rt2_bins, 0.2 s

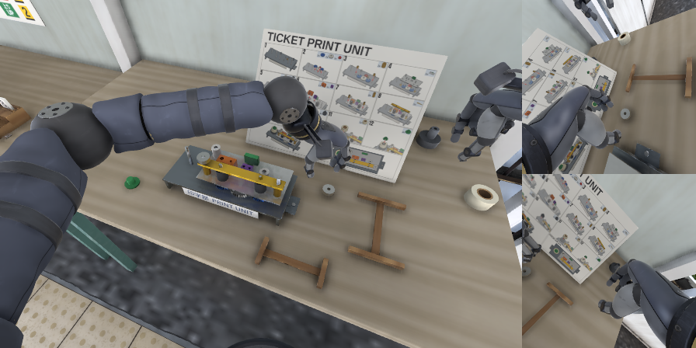R 469 -370 1052, 0 0 -100, 98 -18 0, 19, tips 15 23 125, 15 71 126, 6 43 74, -10 41 66, -21 39 60. L 510 -149 942, -1 0 -100, -38 93 1, 48, tips 15 -15 124, 24 -78 125, 6 -78 125, -10 -40 66, -21 -39 60. Base. Head 0 50. Camera 138 -12 1374, 64 1 -77, 0 -100 -1

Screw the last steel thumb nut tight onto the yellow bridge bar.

0 128 128 128 128 128 128 206 128 128 128 128 128 128 128 128 128 128 128 128 128 128 128 127 114 104 127 127 134 129 128 128 128 128 128 128 128 128 128 128 128 128 128 128 128 128 128 128 128 128
